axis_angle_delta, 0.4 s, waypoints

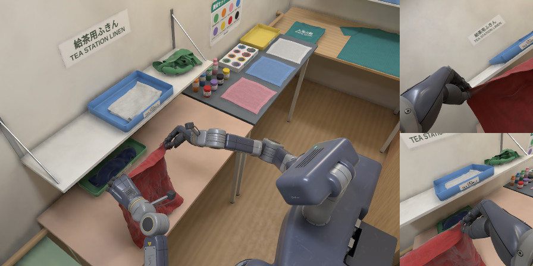R 632 -135 352, 56 56 -61, 71 -71 0, 0, tips 14 38 125, 22 51 126, 4 52 126, -13 47 122, -28 49 109. L 632 127 385, 73 -17 -66, -64 14 -75, 0, tips 15 -40 125, 22 -52 126, 2 -48 126, -12 -47 121, -28 -49 109. Base. Camera 58 483 1279, 39 -58 -72, -83 -56 0

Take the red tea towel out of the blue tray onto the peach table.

right position: 7.4 -0.1 -4.8; rotation: -0.70 0.71 -0.07 2.3; thumb: 0.5 3.2 -1.5; index: -0.3 -1.9 -0.8; middle: 0.1 -0.9 -0.4; ring: 0.0 0.0 0.0; little: 0.0 0.1 0.0
left position: 7.3 0.1 -4.7; rotation: -0.01 1.00 -0.02 2.3; thumb: 0.4 -3.2 -1.5; index: -0.3 1.9 -0.8; middle: 0.3 0.8 -0.4; ring: 0.0 -0.1 0.0; little: 0.0 0.0 0.0
base: 0.0 0.0 0.0
